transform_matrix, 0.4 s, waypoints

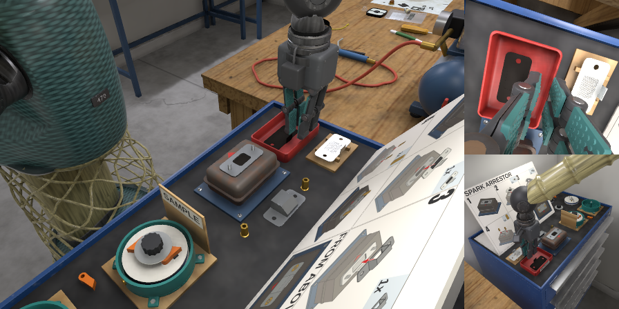R 751 -21 56, 1 0 -100, 97 -24 1, 14. Camera 894 -516 438, -38 64 -67, 88 47 -5
matrix: 0.238 0.971 0.009 0.751 0.971 -0.238 0.002 -0.021 0.004 0.009 -1.000 0.056; gripper: 0.014

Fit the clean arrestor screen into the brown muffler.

matrix: 0.237 0.971 0.008 0.830 0.971 -0.237 0.002 -0.021 0.004 0.007 -1.000 0.063
